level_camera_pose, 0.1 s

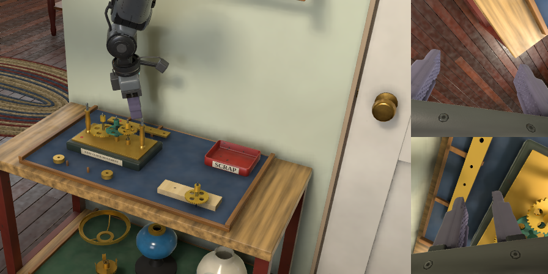R -143 623 1218, 13 97 21, 19 18 -97, 33. L -515 506 1271, 14 99 -7, 30 -11 -95, 94. Base. Camera 723, 3 50 87, 100 -6 0
R464656555513597521519518403033 L371626568514599493530489405094 B500500500

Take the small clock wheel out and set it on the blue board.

R463650547515595529557515419033
